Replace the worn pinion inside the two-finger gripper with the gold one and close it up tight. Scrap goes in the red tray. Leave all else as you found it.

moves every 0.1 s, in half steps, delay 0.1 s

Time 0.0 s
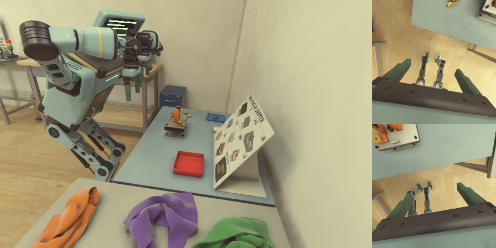C526 R445575471501600500490500401110e381517427 L442573557500600500491500400110e448532633

hold
R500494500e497490503 L500494500e507508497
R500478500e492470509 L500478500e515514490
R500460500e489454512 L500462500e517508486
R498450501499500498500e489448512 L498452501500500497500e513496484
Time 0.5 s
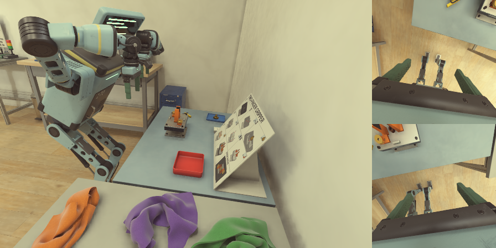C526 R445572471501600500490500401110e381514428 L442570556500600500490500400110e449534632

R498450501e490448510 L498452501e509490485
R500458500e495450509 L500458500500500500500e507490487
R502474499501500502500e499454506 L502474499e507494492
R502494499e503474503 L502492499501500502500e507506492
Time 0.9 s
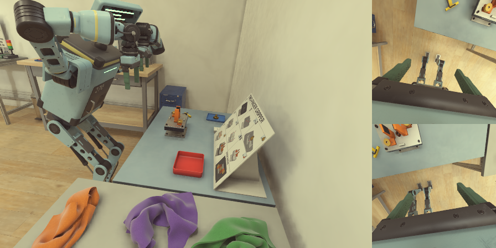C526 R444561471501600500490500401110e379503430 L441559557501600500491500400110e452532629

R502502499 L503502500501500502500
hold
R500496500
hold
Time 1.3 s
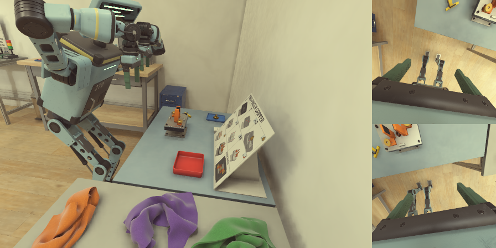C526 R445561471501600500490500401110e379500431 L442559557500600500491500400110e453533628

B500500499
B503503491
B507508477
B512514462
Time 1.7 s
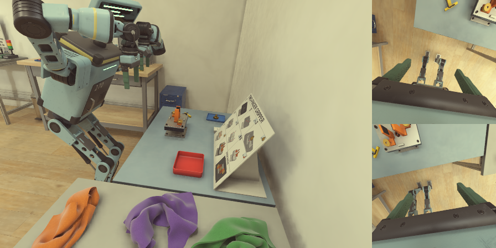C526 R444561470501600500488500401110e378500431 L442559555500600500489500401110e454533627

B516519450
B519522440
L500500500 B521524432
B523525428
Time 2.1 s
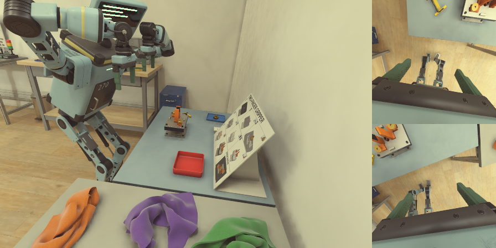C526 R438561463501600500472500404110e368500435 L450559548500600500473500404110e470533618

B523525428
B521523432
B519521438
B516518448
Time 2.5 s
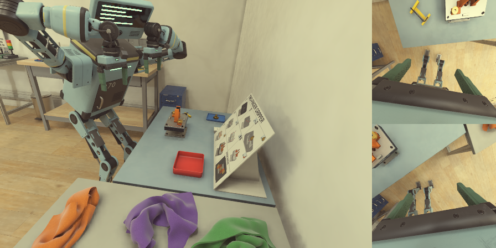C526 R428561456501600500452500412110e353500443 L458559536500600500453500412110e493533600

B512514461
B507508476
B503503490
B501501498
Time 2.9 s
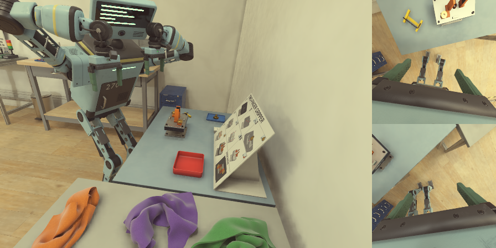C526 R423561453501600500444500417110e345500449 L461559530500600500444500417110e504533587

B500501499
B501501497
B502502495
B502503493
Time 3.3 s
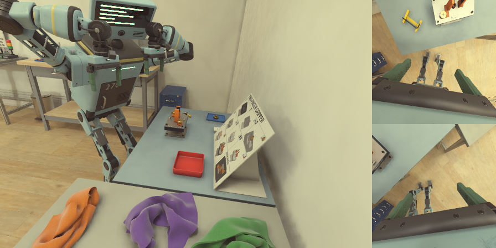C526 R422561453501600500443500418110e345500449 L461559530500600500444500417110e504533587

B502503491
B503503490
B504504489
B504505488
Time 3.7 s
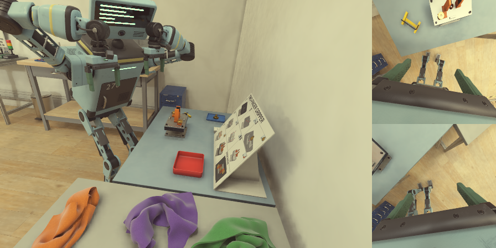C526 R420561452501600500441500419110e344500451 L461559528500600500441500419110e506533584

B504505487
B504505486
B504505485
B504506485
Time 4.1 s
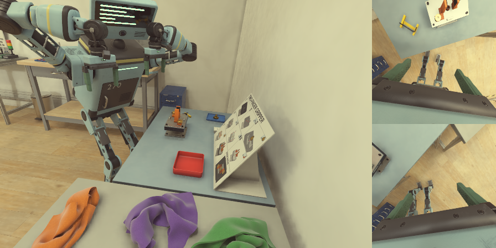C526 R418561452501600500438500422110e342500453 L462559525500600500438500421110e509533580

B505506484
B505506483
B505506483
B505506483
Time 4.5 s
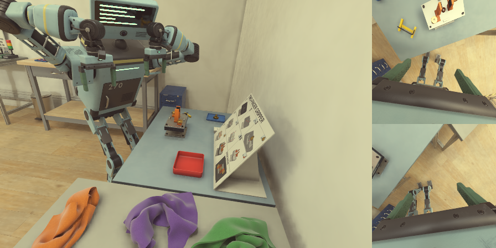C526 R416561451501600500434500425110e339500456 L463559522500600500434500425110e513533574

B505506482
B506507482
B506507483
B505506483
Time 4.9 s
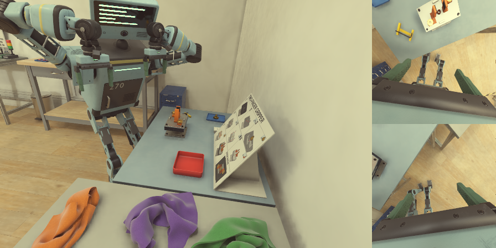C526 R412561450501600499430500429110e336500459 L464559518500600500430500428110e516533568

B505506483
B505506484
B504506485
B504505485
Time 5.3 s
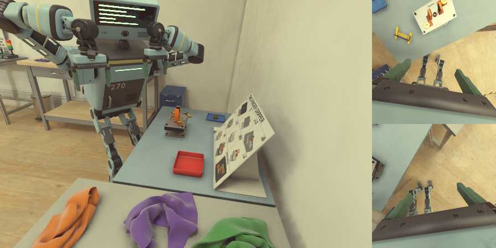C526 R410561449501600499426500432110e334500462 L464559515500600500427500432110e519533562

B504505486
B504505487
B504504488
B503503490
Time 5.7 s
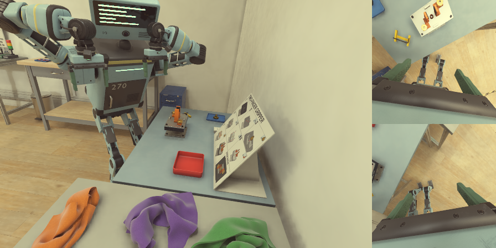C526 R407561449501600499424500435110e332500465 L464559513500600500424500435110e521533557

B503503491
B502503492
B502503493
B501502495
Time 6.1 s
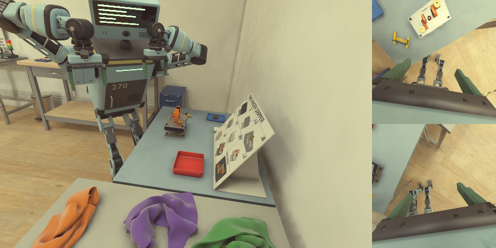C526 R406561448501600499422500438110e331500467 L465559511500600500422500437110e523533553

hold
B501501499
hold
hold
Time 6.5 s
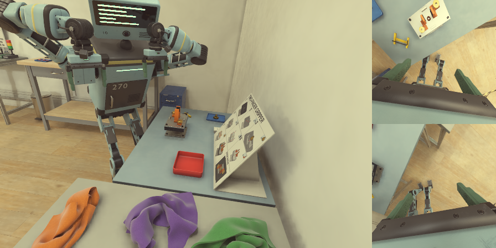C526 R405561448501600499421500438110e331500468 L465559510500600500422500438110e523533552

hold
hold
hold
hold
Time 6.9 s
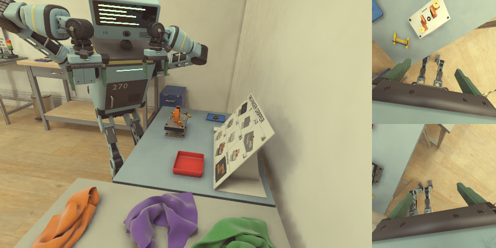C526 R405561448501600499421500438110e331500468 L465559510500600500422500438110e524533552

hold
hold
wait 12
B504495498
B510487494
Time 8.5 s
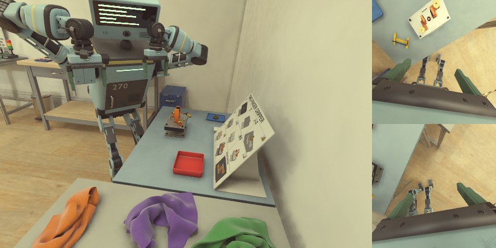C526 R405561448500600499421500438110e331500468 L465559510500600500422500438110e524533552

B516480491
B518478490
B516481492
B509489496
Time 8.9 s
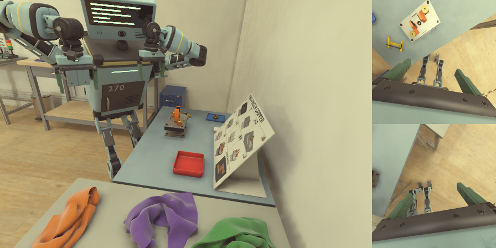C526 R400561439501600499420500440110e326500460 L461559499500600500421500439110e521533540

hold
hold
hold
hold
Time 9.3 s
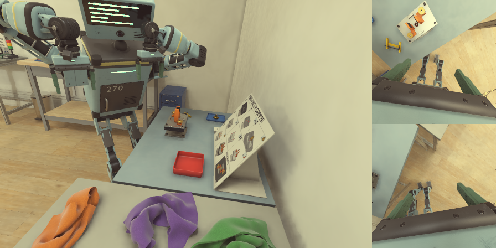C526 R399561436501600499420500440110e325500457 L460559496500600500420500440110e520533535

hold
hold
hold
L518512493500510500460e511500514
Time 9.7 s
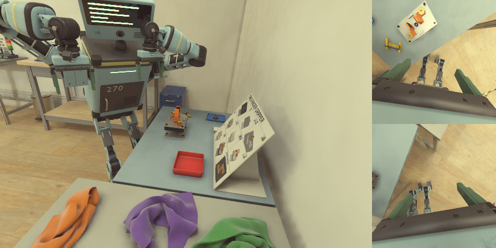C526 R399561436501600499420500441110e325500457 L460559496500600500420500440110e520533536

L539528484500520500460e520504525
L558538476500528500460e528496541
L568544473500534500500e528490547
L573546472500536500500e525494544
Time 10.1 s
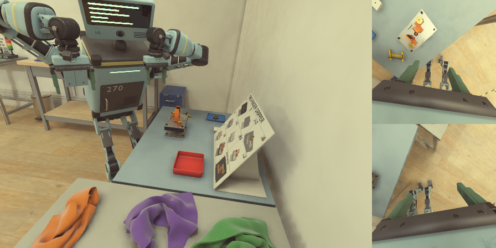C526 R399561436501600499420500441110e325500457 L467565493500600501413500451071e524533541

L571548471500536500500e522512531
L573550470498538501500e521532519
L573550470498538501500e520540515
L573548472499536498500
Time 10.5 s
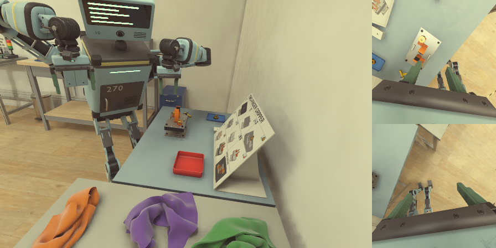C526 R399561436501600499420500441110e325500457 L483575486500600500403500477060e528535548

L567544475499534498500
L552538479499528498500
L539526484499520498500
L519512492500510500500
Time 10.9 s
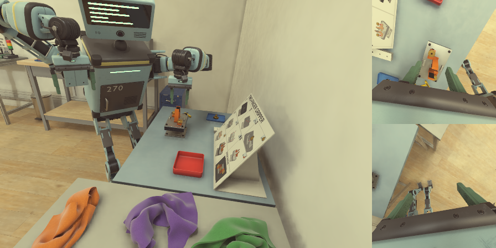C526 R399561436501600499420500441110e325500457 L499585481500600500400500503060e531543550

L506504498
hold
hold
hold
L499530498500506500473
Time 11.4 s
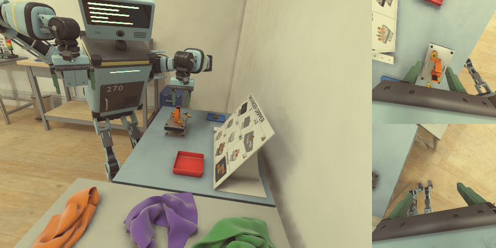C526 R399561436501600499420500441110e325500457 L500586480500600500400500506060e532544550

L499558498500512500500
L500566497500512500500
L500554497499510498500e502520499
L500534500
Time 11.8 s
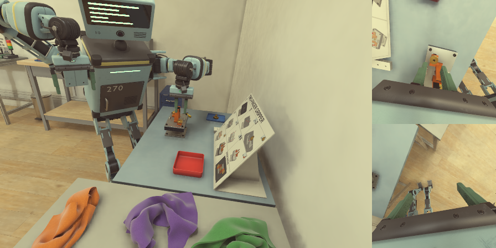C526 R399561436500600499420500441110e325500457 L500598479500600500401500514033e532549550

hold
hold
hold
L499522498500534500500
L500542497500564500500
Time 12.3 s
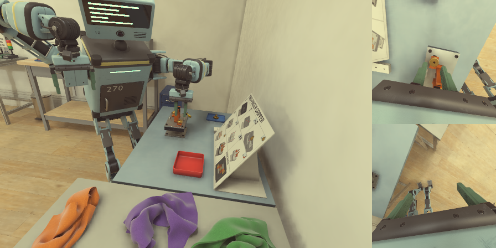C526 R399561436501600499420500441110e325500457 L500600479500600500401500515033e532551550

L500546500501560502500
L501536502500534500484
L500520500500474500500e500504500
L500506500500416500500e500496500
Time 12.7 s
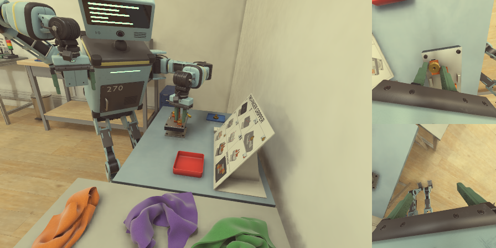C526 R399561436501600499420500441110e325500457 L500609479500600500414500551025e533556550

L500506500500388500500
L500506500500382500500
L500506500501382502490e500500500
L500506500501382502500
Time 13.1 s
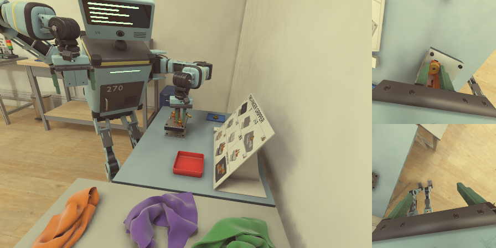C526 R399561436501600499420500441110e325500457 L500609479501600500402500482024e533556550

L500506500500382500500
L500506500500382500500e500500500
L499506498498382501500
L499506498498398501510
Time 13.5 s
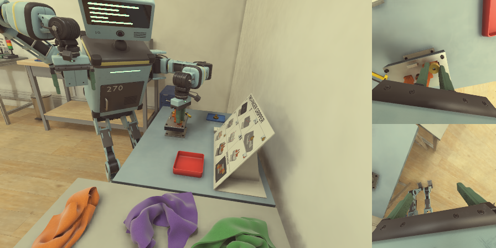C526 R399561436501600499420500441110e325500457 L500609479501600500451500413024e533555550

L499506498498478501508
L499506498500564500500e501500502
L500500500500604500500
L500498500500612500500
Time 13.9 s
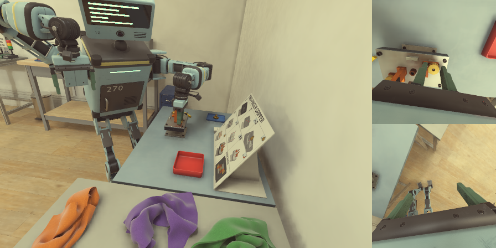C526 R399561436500600499420500441110e325500457 L500610479500600500466500406032e533556550

L500498500500612500500e500498500
L500500500500614500500
L500500500500614500500
L500500500500614500500e499498498
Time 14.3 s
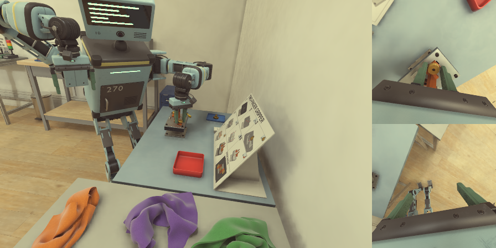C526 R399561436501600499420500441110e325500457 L500610479500600500407500463032e533556550

L500500500500612500500
L500500500500614500500
L500502500500564500485
L502498499500470500500e500494500
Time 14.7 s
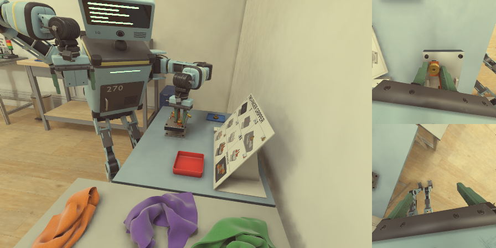C526 R399561436501600499420500441110e325500457 L500610479500600500411500546032e533556550

L500498500500408500500
L500500500500388500500
L500500500500386500500e500496500
L500500500500386500500
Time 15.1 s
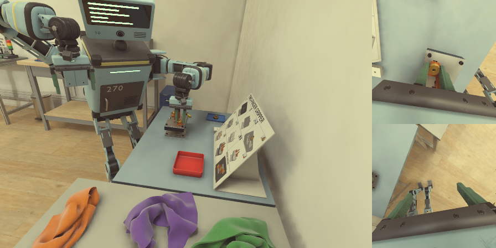C526 R399561436500600499420500441110e325500457 L500610479500600500401500511026e533556550

L500500500500386500500
L500500500500386500500e500498500
L500498500500386500500
L498500501498388501500
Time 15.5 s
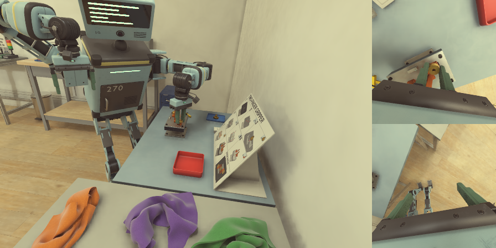C526 R399561436501600499420500441110e325500457 L500610479500600500435500424026e533555550

L500500500498404501510e500498500
L500500500500480500506
L500500500500566500500
L500500500500606500500e501500502
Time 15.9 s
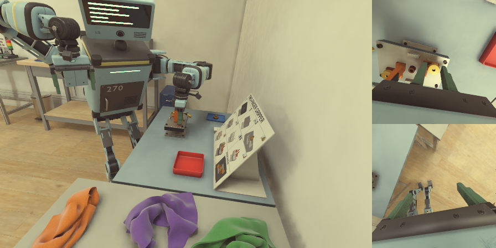C526 R399561436501600499420500441110e325500457 L500610479500600500485500401033e533555550

L500500500500614500500
L500500500500614500500
L500500500500614500500e499498498
L500500500500614500500
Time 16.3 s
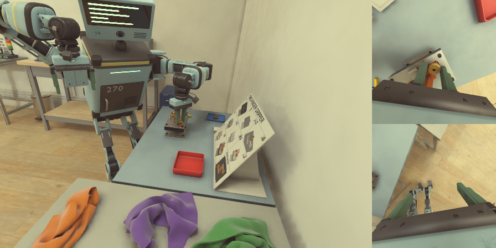C526 R399561436501600499420500441110e325500457 L500610479500600500417500444032e533556550

L500500500500612500500
L500502500500612500500e500500500
L500500500500614500500
L500498500500564500485
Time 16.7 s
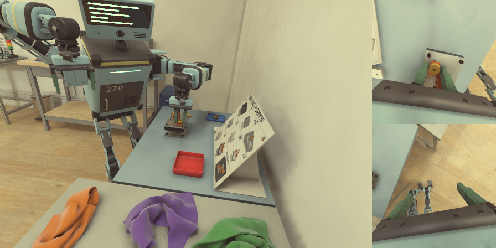C526 R399561436501600499420500441110e325500457 L500610479500600500403500525032e533556550

L500500500500472500500
L500500500500408500500e500496500
L500500500500390500500
L500500500500386500500
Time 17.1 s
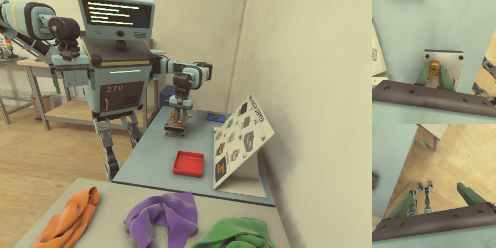C526 R399561436500600499420500441110e325500457 L500610479500600500402500521024e533556550

L500500500500386500490e500498500
L500500500500386500500
L500500500500388500500
L500500500500386500500e501498502
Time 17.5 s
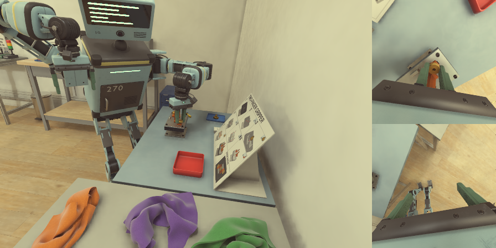C526 R399561436501600499420500441110e325500457 L500610479500600500414500449024e533555550

L500500500500386500500
L500500500500402500510
L500500500500482500508
L500500500500566500500e500496500
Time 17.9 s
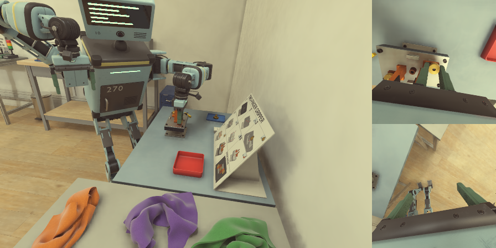C526 R399561436501600499420500441110e325500457 L500610479500600500488500401031e533556550

L500500500500606500500
L500500500500612500500
L501500502500614500500e500498500
L500500500500614500500
